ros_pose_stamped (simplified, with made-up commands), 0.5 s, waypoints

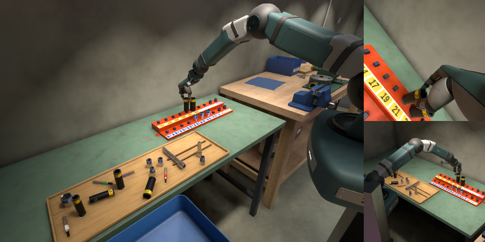R 726 -336 124, -2 -14 -99, 95 -30 2, 14, tips 14 27 124, 15 66 126, 7 45 63. Base. Camera 239 556 554, 44 -75 -49, -87 -49 -3
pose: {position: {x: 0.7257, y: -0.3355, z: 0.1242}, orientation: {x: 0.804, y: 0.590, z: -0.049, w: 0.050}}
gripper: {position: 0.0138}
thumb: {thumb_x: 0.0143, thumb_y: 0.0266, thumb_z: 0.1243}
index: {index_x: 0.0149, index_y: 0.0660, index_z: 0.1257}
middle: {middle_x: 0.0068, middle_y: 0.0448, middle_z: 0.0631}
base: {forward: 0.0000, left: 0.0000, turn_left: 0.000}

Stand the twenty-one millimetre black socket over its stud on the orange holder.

pose: {position: {x: 0.7241, y: -0.3357, z: 0.1201}, orientation: {x: 0.838, y: 0.545, z: -0.022, w: 0.013}}
gripper: {position: 0.0000}
thumb: {thumb_x: 0.0147, thumb_y: 0.0362, thumb_z: 0.1223}
index: {index_x: 0.0161, index_y: 0.0563, index_z: 0.1235}
middle: {middle_x: 0.0067, middle_y: 0.0440, middle_z: 0.0640}
base: {forward: 0.0003, left: 0.0000, turn_left: -0.001}
